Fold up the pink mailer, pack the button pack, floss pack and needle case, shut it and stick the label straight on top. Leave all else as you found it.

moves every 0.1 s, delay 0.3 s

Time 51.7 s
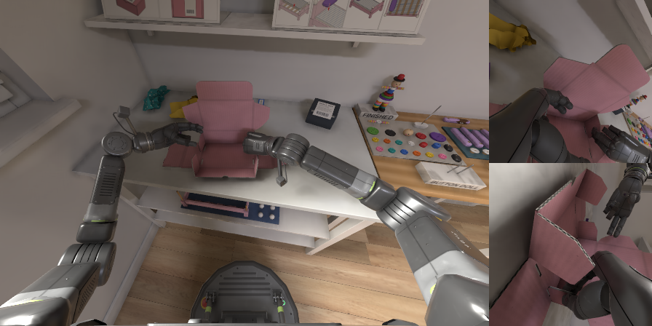C553 R510617362504564577400499506000t513539624i519551624m506551624r490543556l478541551e598593284 L460597354598520494499477403081t515501624i523405625m506405625r490460566l479461559e407614261 E500546

hold
hold
L501499499
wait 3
L501503502t500494500i500507500m500506500
L501507505t500488500i500512500m500511500
L501509507t500495500i500504500m500502500
L501508506t501484499i500508500m500508499r500499498l500500498
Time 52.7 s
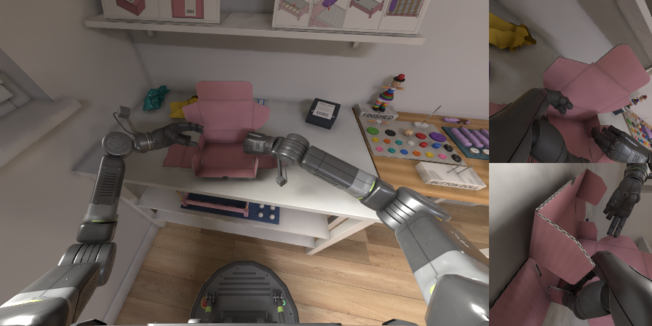C553 R510617362504564577400499506000t513539624i519551624m506551624r490543556l478541551e598593284 L460597354598520494499478403080t515501624i523406625m506406625r490460566l479461559e407614261 E500546

Rt510535481i501487494 L501508505t500497500i500503500m500504500r499500500l500501500
L500507504t500499500m500505500
L500507504r500500501l500500501
L501507503
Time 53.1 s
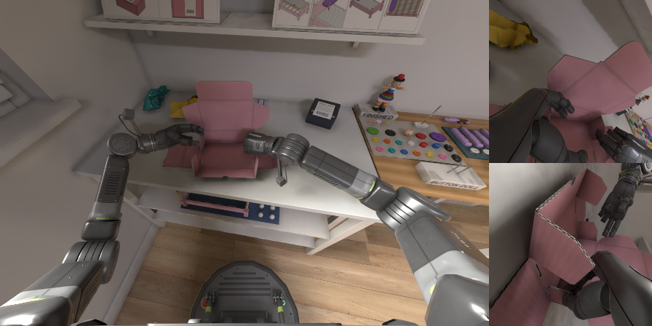C553 R510617362504564577400499506000t513539624i519551624m506551624r490543556l478541551e598593284 L460601356598520494498478403055t515487624i523417625m506415625r490460565l479461558e409615262 E500546

L501509502
L502510500
L503509498
L504510497
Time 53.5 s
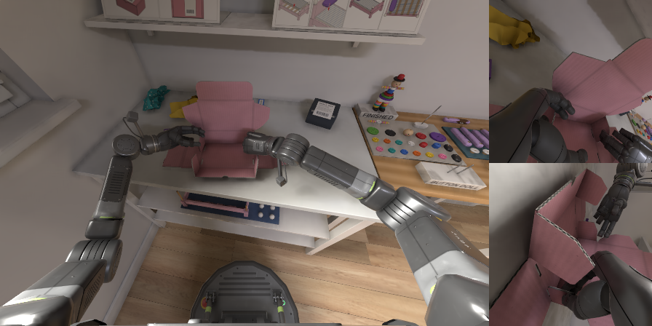C553 R510617362504563577400499506000t513539624i521551625m506551625r490543556l478541551e598593284 L460604358598520494498478403056t515489624i523418625m506418625r490460566l479461559e410615263 E500546

L504511497m498497501
L504512497
L503511498m496496501
Lm495496500
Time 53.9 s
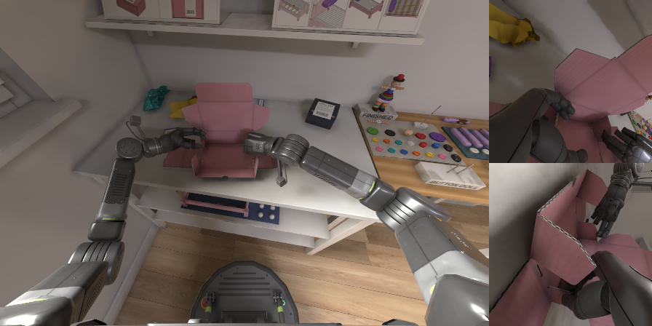C553 R510617362504564577400500506000t514539624i521551625m506551624r490543556l478541551e597593285 L461606358598520495499480402055t515489624i523418625m509420625r490460566l479461559e411616262 E500546

Lm494496500
Lm493495500
Lm493495501
Rt504519492i500493497m500493497 L501510500t500495500i500505500m496503501
R501501502t500499500i500499500m500499500 Lm497504500
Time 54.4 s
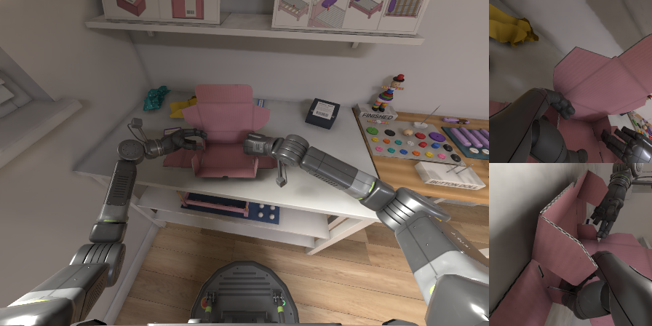C552 R510617362504564577400500506000t514539624i521551625m506551625r490543556l478541551e597593285 L461607358598520495499481402055t515489624i523418625m510420625r490460566l479461559e411617262 E500546

R501500502i499501500m500501500 Lt500495500i500505500
R501499502t500499500i499501500m500501500 Lt500496500i500501500m497502500
R501491499t500499500i500502500m500502500 Lt500490499i500504500m497505500r500500498l500500498
R500479493t500498500i500503500m499502500 Lt501484497i499508499m497507498r500500497
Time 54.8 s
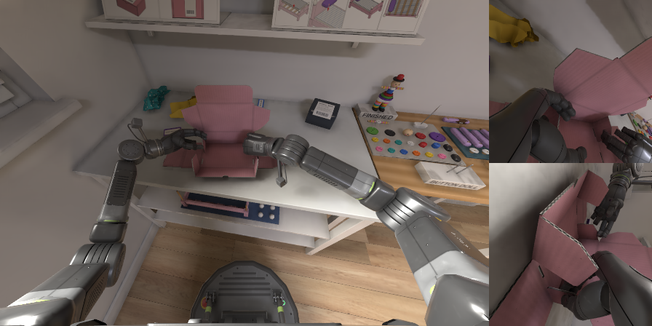C553 R510618362504564577400500506000t514537624i522552625m506552625r490543556l478541551e597593284 L461607358598520495499481402047t515485624i523422625m509424625r490460566l479461559e412617261 E500546

R500464487t501492500i500509500m500510500r500499502l500500502 Lt500502500i500500501m497498500r500500501l500500501
R500453483t501488500i501514500m500515500r500498506l500499503 Li500497500
R497456481498503503500t501485500i502517500m500517500r500499505l501498506 Lm496495502
R492474479494508509500m500511500 Lm495496502
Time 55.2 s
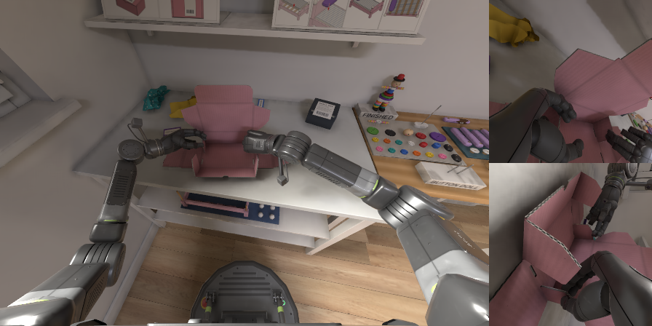C553 R510612360505564576400500506005t514535624i521555625m506555625r490543556l478541551e598592285 L461607358598520495499481402030t516473623i523428625m510428624r490460564l479461558e411617261 E500546

R489489478491511513500r500500502l500500503 Li500499500
R489494478490512514500r500500502l500500502 Lm494498500
R490493478491512514500r500500502l500500502 Lm494498500
R490493478491512513500r500500502 Lm493498500
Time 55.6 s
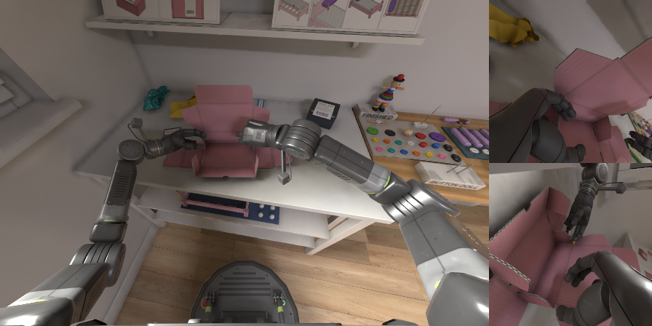C553 R508598351504569573401492513038t515520624i523573625m506574625r490541562l479539557e599588287 L461607358598520495499481402043t515482624i523424625m510424625r490460566l478461560e411617261 E500546

R489494478491512513500 Lm494498501
R489494478491511514500r500499501 Lm494498501
R489494478490511514500r500499501 Lm493498500
R490494478490512514500r500499501 Lm493498500
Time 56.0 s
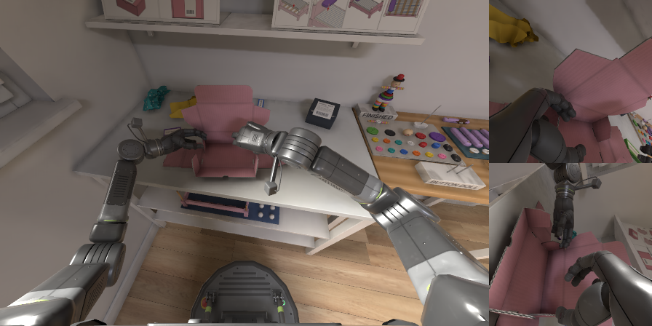C553 R504596342501578562408476532040t515519624i523574625m506574625r490541564l478539559e594595285 L461607358598520495499481402044t515482624i523424625m508424625r490460566l478461560e411617261 E500546

R488497480493512514500e482517494 Lm493498500
R483505484496511515500
R479512487499510516500
R476516490502509517500 Lm493498500
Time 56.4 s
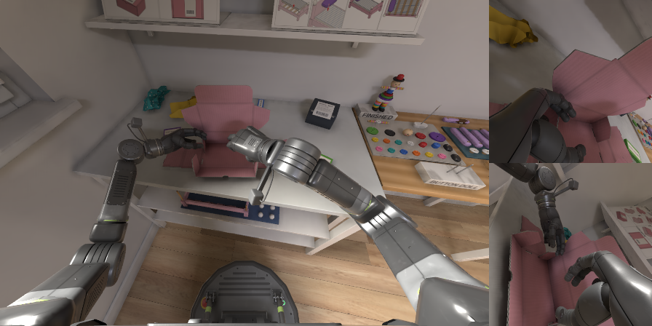C553 R499594332494585552421464550040t515519624i523574625m506574625r490540566l478539559e587602284 L461606358598520495499482402044t515482624i523424625m507424625r490460566l478461560e411617262 E500546

R475518491503510517500
R475519492503510517500
R475520492503510517500 Lm494499501
R476521492504509517500
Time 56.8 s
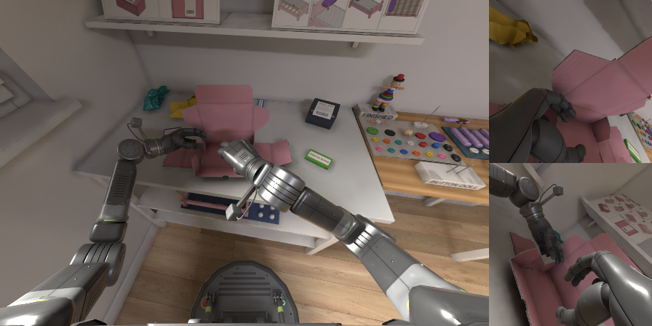C553 R490598326481583553440448560040t515519624i523574625m506574625r490540566l478539559e579613275 L461606358598520495499482402044t515482624i523424625m506424625r490460566l478461560e411617262 E500546

R480526496503507513500
R488536502e495511472
R495534512e503503490
R499520523e503498507
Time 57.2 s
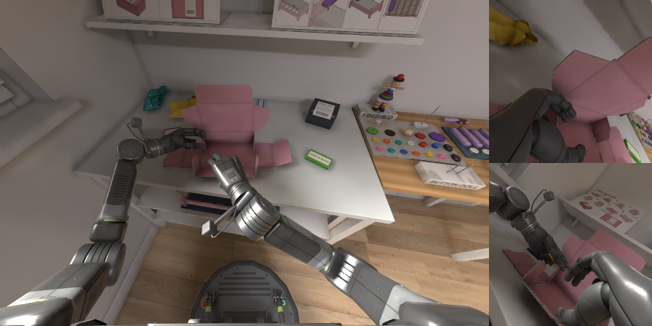C553 R479607323470574560463433565040t515519624i523574625m506574625r490540566l478539559e569625258 L461606358598520495499482402044t515482624i523424625m506423626r490460566l478461560e412617262 E500546

R501502526e500495516
R501493518e499495515
R501490511e499496512 Lm494499499
R500490508e498497510
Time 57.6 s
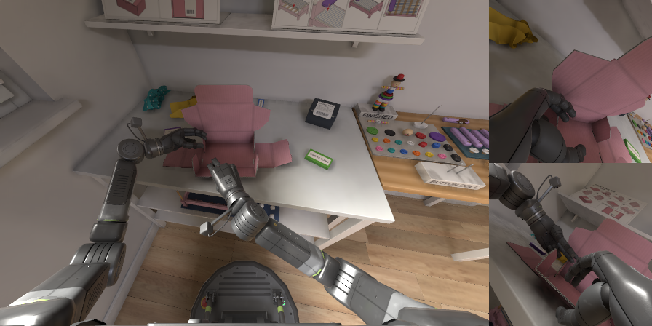C553 R477617329469573561466432565040t515519624i523574625m506574625r490540566l478539559e567627252 L461606358598520495499482402044t515482624i523424625m506423626r490460566l478461560e412617262 E500546

R500488510e497496512
R499487513t500502500e496495514
R498486516t500504500e495493517
R496488518e494493517
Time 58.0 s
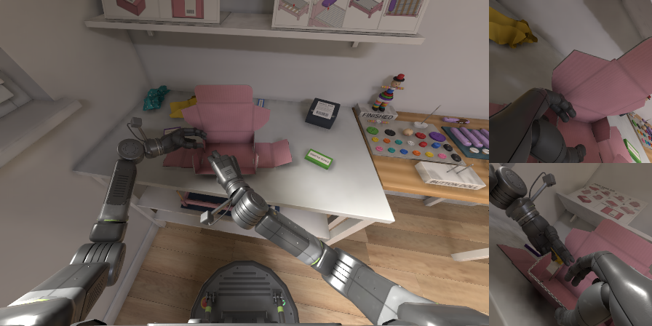C553 R477613333469573561466432565042t515517625i523574625m506574625r490540566l478539559e567626257 L461606358598520495499482402044t515482624i523424625m506424625r490460566l478461560e412617262 E500546

R494490520t499507499e492493516
R493493521e491493516 Lm494499501
R494496518t501509499e494494512
Rt502510499
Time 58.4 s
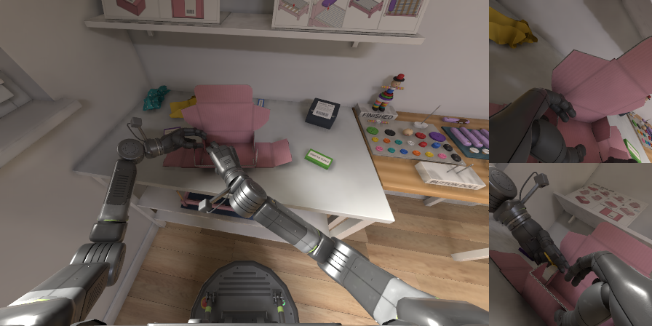C553 R475608339469573561466432565045t515514625i523574625m506574625r490540566l478539559e565623264 L461606358598520495499482402044t515482624i523424625m506423625r490460566l478461560e412617262 E500546

R499499504t502510499
Rt502510499 Lm495500500
Rt502510499
Rt502510499 L501513498496500500500
